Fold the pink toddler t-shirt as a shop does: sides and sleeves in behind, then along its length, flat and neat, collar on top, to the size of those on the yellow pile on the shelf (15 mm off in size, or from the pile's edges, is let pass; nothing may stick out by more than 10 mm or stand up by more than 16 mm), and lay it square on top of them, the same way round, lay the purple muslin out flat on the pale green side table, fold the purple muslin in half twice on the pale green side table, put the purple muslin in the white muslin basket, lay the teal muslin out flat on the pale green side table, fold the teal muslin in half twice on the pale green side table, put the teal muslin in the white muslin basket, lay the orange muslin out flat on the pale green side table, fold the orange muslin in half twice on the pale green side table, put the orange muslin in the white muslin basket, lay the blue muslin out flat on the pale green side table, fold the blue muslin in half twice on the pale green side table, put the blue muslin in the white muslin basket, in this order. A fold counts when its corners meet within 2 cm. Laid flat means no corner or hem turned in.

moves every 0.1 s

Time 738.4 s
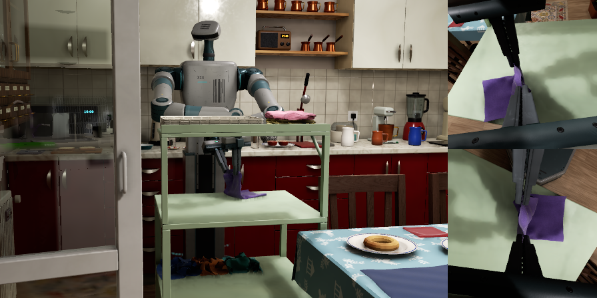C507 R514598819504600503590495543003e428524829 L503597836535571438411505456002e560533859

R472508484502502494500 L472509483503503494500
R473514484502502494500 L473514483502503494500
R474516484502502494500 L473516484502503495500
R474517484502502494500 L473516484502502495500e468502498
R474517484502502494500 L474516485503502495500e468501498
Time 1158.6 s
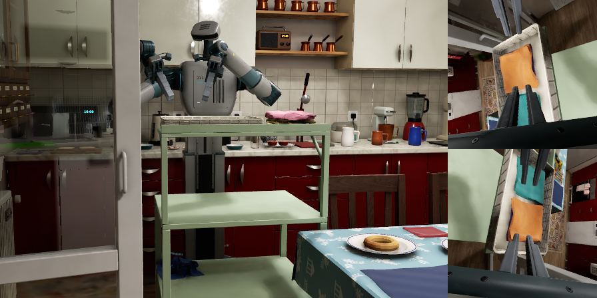C507 R448510759546576454516442420015e382521836 L482510766481577439484559579015e553504848

R500503515500500500525e487500506 L503501513497505496511
R499507529e477503512 L505502525494511491500
R498510540 L508503535492515487500
R498509545501499500500e471506517 L508503539491517486500
R498510545e469502518 L508503539491517486500
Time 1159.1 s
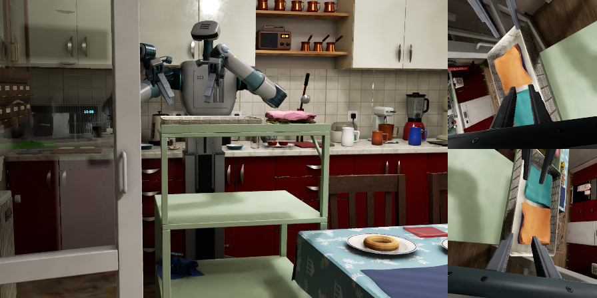C507 R447513771546576454516442420040e374523840 L484511776481574435504567574026e560507850

R498511544502499501500 L509505538492518486500
R498512544 L508505538492518485500
R498513544 L508506538492518485500
R499519541 L510508534492517486500
R500528537 L512511529492517486500
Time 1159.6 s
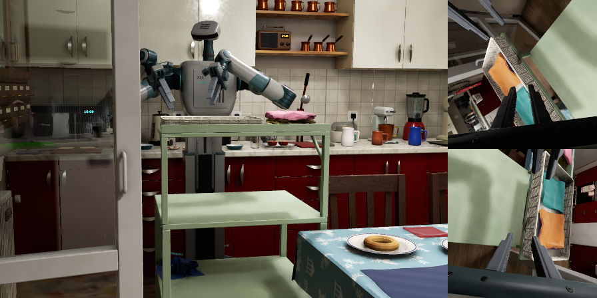C507 R446519787545577455517443420040e363525848 L487513790479569431535571561026e571509853

R500535534501499499500 L513513525492516487500
R500538532 L513515523492516487500
R500538531 L513515522492516487500
R501538532e487525528 L513515523492516487500
R501538532e488524529 L514514523492516487500
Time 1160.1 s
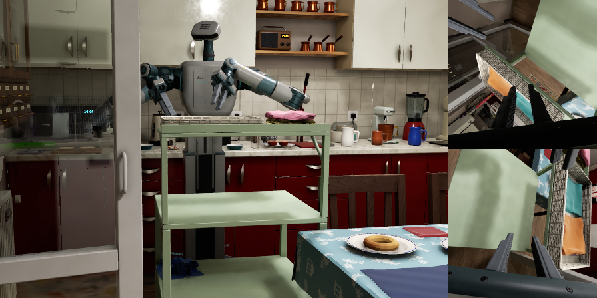C507 R445534800546577455517443420040e356534859 L492520799476565428560568542026e583511859

R501538532e488524530 L514514523492516487500
R500538532 L514514523492517486500
R500538532501499500500 L514515523492517486500
R500538531 L513515522492516487500
R500539531 L513515522492516487500
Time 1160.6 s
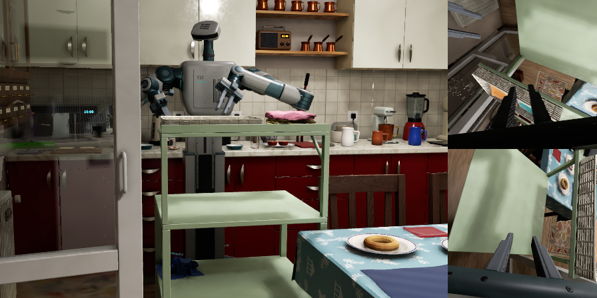C507 R445550812547577456517444419040e350543872 L497526808471562427579558518026e594512865

R500540530500500499500 L513515520491516488500
R500542529498500499500 L512514518490515489500
R500543528498499498500e492525547 L512515516489515490500
R501544528497499499500e495529550 L511515515488515490500
R500544528497499499500e497526551 L511515515488515490500
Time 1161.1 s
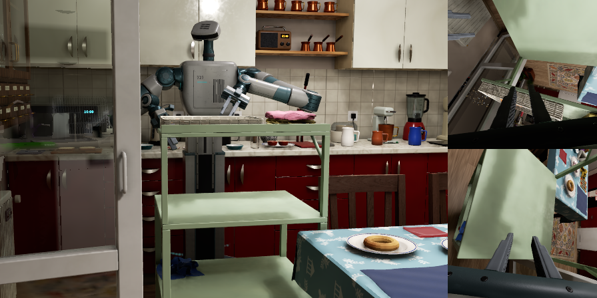C507 R445568823549575455517441421040e345551890 L501532814465556425589546493026e606514874

R500544528497500499500 L511515515488515491500
R500544527497500499500 L511514515488515491500
R500544528497499499500 L511515515488515491500
R501544528497499499500 L511514514487515491500
R500545528497499499500 L511515514487514491500
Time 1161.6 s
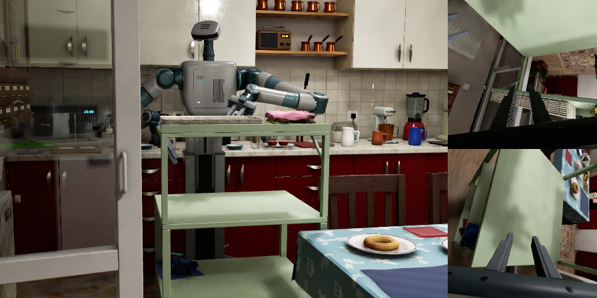C507 R445586834551572452516438424040e344558911 L506538819456548424589530467026e617517886

R500545527497500498500 L511515515487514491500
R500545527497500498500 L511514514488514491500
R500546526496500498500 L511515513488513493500
R501548524494500499500e514515555 L512514511488512496500
R501550523493500499500e527522565 L512515510489511498500
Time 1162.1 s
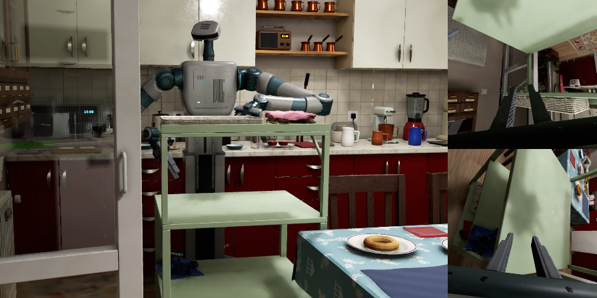C507 R445605843553568449515433427040e345562931 L510545824447540425584514448026e626519900

R502551522492500499500e539527573 L513515510489511499500
R501552522492500499500e546525574 L512515511489511499500
R500552522492501499500e548521569 L512515511489511499500
R500552522493501499500e547516561 L512515510489511499500
R501553521492501499500e543512550 L512514510489510499500
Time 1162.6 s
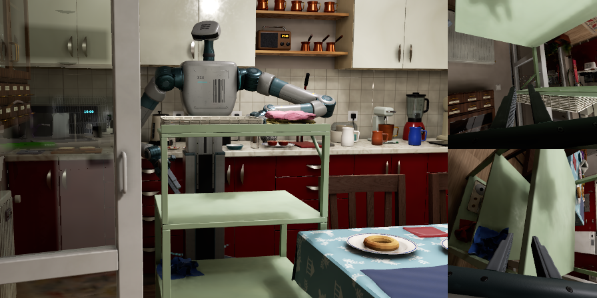C507 R446626852554561442514425435040e361571959 L515551828436529429575504434026e632522914

R502556515491502499500e540512535 L511512508491509501500
R504559508489503499500e534513519 L509510506493507502500
R505562502488503500500e527515502 L507508504495505503500
R507563499488504500500 L506507503496504504500
R506564498488504500500 L506507503496504504500
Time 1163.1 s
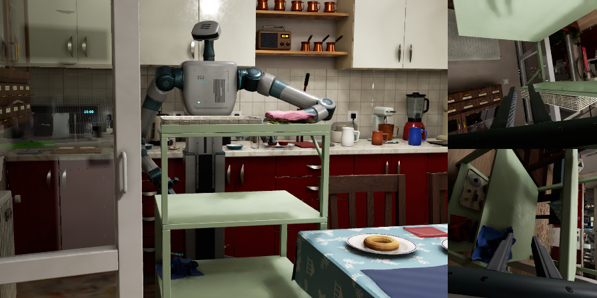C507 R449651854553550431511416447040e373576965 L519555830429521433569500428026e634526923

R505561499488504500500 L506507504497504504500
R502544500 L505505503
R500523501495501501500
hold
R499501501 L499499501499500500500
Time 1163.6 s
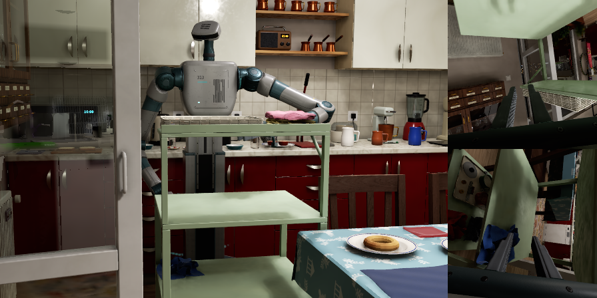C507 R450664854550543425510411455040e375580955 L520557830427518434567501426026e634530928

hold
L499499501
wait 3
R499500499 L498499501
hold
hold
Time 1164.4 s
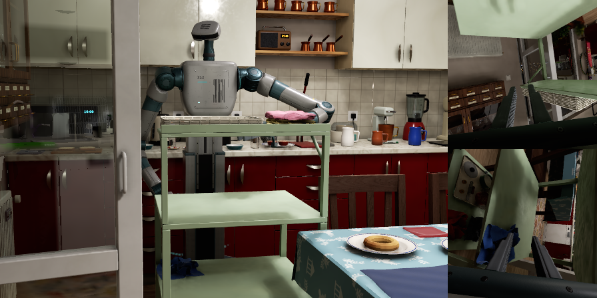C507 R450665854550544426510411455040e375580955 L520557830427517434567500426026e634530928

hold
hold
R499501500 L499501501
R499506500e500507499 L499506501e500506498
R499514500e500515500 L499514501e500513498
R500522501e500523500 L499522501e500522499
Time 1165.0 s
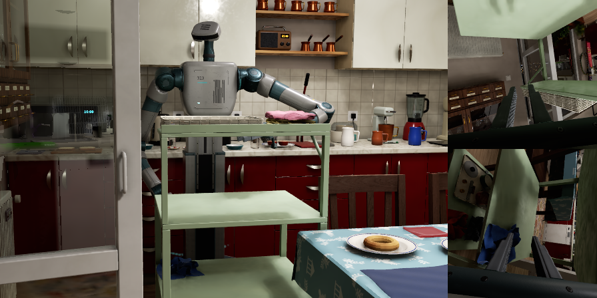C507 R449667854550544426510411455040e375582954 L520559830427517434567500426026e634532928

R500529501e500527497 L499529501e499529500
R500533501e500529495 L499533501e498532501
R499532501e500529496 L499531501e498532501
R499529501e500528499 L500529500e499530500
R499527501e500528500 L500526501e500528500
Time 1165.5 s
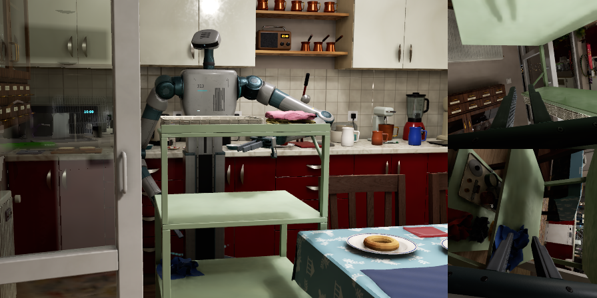C507 R449679854550544426510411455040e375593953 L520571830427517434567500426026e633544928

R500526501e500528501 L500526501e500527499
R500527501e500528500 L499527501e500528499
R500527501e501528500 L499527501e500528499
R499528500e501528500 L499527501e500528499
R499527500e501528500 L500527501e500528500
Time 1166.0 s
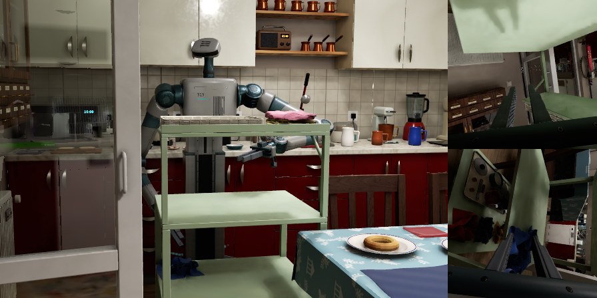C507 R449690854550544426510411455040e375604953 L520582830427517434567500426026e633555928

R499525500e500527502 L500524501e501525499
R500518501e499524505 L500518501e502520498
R500510501 Le502512498
L499503501
hold
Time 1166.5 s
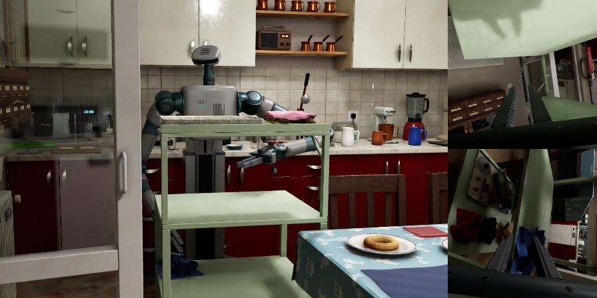C507 R449697854550544426510411455040e375613955 L520589830427517434567500426026e634562928

hold
R500500499500500500496
R501501494500499502500
R503503489499497504500
R505504485499496506500
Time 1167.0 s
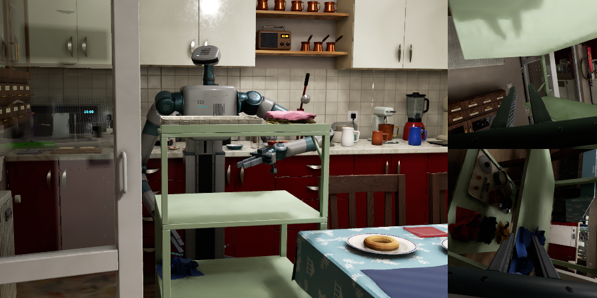C507 R450697852551545426513412455036e376613954 L520589830427517434567500426026e634562928

R505504484499495506500
R506503483499495507500
R505503483499495507500
R506504484499495506500
R506504485499496505500
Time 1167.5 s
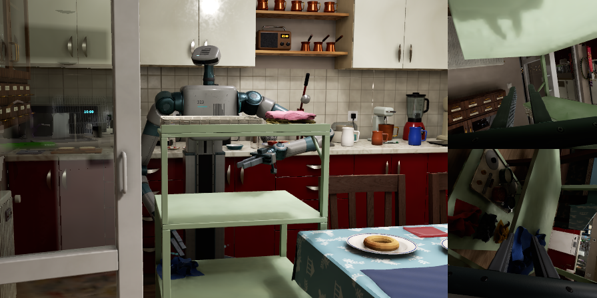C507 R452699845551548429524413458036e378616949 L520589830427517434567500426026e634562928

R506504485499496505500
R506504486499497504500
R505504486499497503500
R505503487
R503501490
